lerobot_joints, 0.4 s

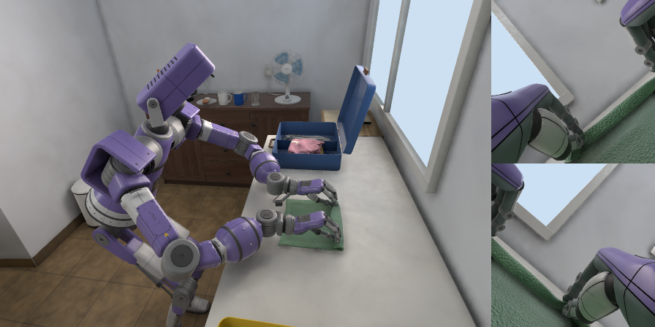R joints 82 33 -68 91 -30 -47 83, 706 -95 29, 75 1 -66, 65 14 75, 0, tips 15 38 125, 22 53 127, 2 50 125, -12 47 121. L joints 89 31 -80 90 -29 -55 90, 703 74 29, 76 2 -65, -65 13 -75, 0, tips 19 -44 123, 22 -57 126, 4 -49 123, -12 -48 122. Torso joints 340. Base. Camera 631 -801 690, -24 84 -49, 97 23 -7
{"right_j1.pos": 81.6, "right_j2.pos": 32.7, "right_j3.pos": -68.4, "right_j4.pos": 90.7, "right_j5.pos": -29.8, "right_j6.pos": -46.6, "right_j7.pos": 83.5, "right_grip.pos": 0, "right_thumb_x.pos": 15.1, "right_thumb_y.pos": 38.0, "right_thumb_z.pos": 125.1, "right_index_x.pos": 21.6, "right_index_y.pos": 53.2, "right_index_z.pos": 126.5, "right_middle_x.pos": 1.9, "right_middle_y.pos": 50.2, "right_middle_z.pos": 125.2, "right_ring_x.pos": -12.0, "right_ring_y.pos": 46.7, "right_ring_z.pos": 121.1, "left_j1.pos": 88.8, "left_j2.pos": 30.9, "left_j3.pos": -79.9, "left_j4.pos": 90.1, "left_j5.pos": -29.0, "left_j6.pos": -54.5, "left_j7.pos": 90.0, "left_grip.pos": 0, "left_thumb_x.pos": 19.4, "left_thumb_y.pos": -43.8, "left_thumb_z.pos": 122.8, "left_index_x.pos": 22.2, "left_index_y.pos": -56.8, "left_index_z.pos": 126.2, "left_middle_x.pos": 3.8, "left_middle_y.pos": -49.4, "left_middle_z.pos": 123.4, "left_ring_x.pos": -12.4, "left_ring_y.pos": -48.1, "left_ring_z.pos": 121.6, "t1.pos": 340.0, "forward.pos": 0.0, "left.pos": 0.0, "turn_left.pos": 0.0}

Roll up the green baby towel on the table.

{"right_j1.pos": 81.3, "right_j2.pos": 32.9, "right_j3.pos": -68.4, "right_j4.pos": 91.3, "right_j5.pos": -29.8, "right_j6.pos": -46.9, "right_j7.pos": 83.3, "right_grip.pos": 0, "right_thumb_x.pos": 20.0, "right_thumb_y.pos": 77.5, "right_thumb_z.pos": 103.7, "right_index_x.pos": 18.4, "right_index_y.pos": 26.8, "right_index_z.pos": 113.7, "right_middle_x.pos": 4.6, "right_middle_y.pos": 39.7, "right_middle_z.pos": 119.2, "right_ring_x.pos": -12.0, "right_ring_y.pos": 46.8, "right_ring_z.pos": 121.2, "left_j1.pos": 88.6, "left_j2.pos": 31.1, "left_j3.pos": -79.8, "left_j4.pos": 90.8, "left_j5.pos": -28.9, "left_j6.pos": -54.9, "left_j7.pos": 89.8, "left_grip.pos": 0, "left_thumb_x.pos": 19.8, "left_thumb_y.pos": -73.6, "left_thumb_z.pos": 105.9, "left_index_x.pos": 19.1, "left_index_y.pos": -32.9, "left_index_z.pos": 115.1, "left_middle_x.pos": 4.4, "left_middle_y.pos": -43.7, "left_middle_z.pos": 119.9, "left_ring_x.pos": -12.4, "left_ring_y.pos": -48.1, "left_ring_z.pos": 121.6, "t1.pos": 340.0, "forward.pos": -0.1, "left.pos": 0.0, "turn_left.pos": 0.0}
